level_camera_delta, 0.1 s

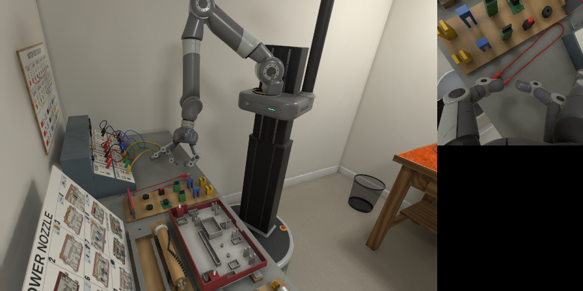R -138 538 913, -12 94 -33, -99 -9 10, 20, tips 0 -23 158, 30 125 157, 0 20 160, -30 125 157. Base. Camera 609, 3 43 90, 100 -6 0

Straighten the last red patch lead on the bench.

R497526479500503500501t500500500i500500501m500500499r500500500 B500500500
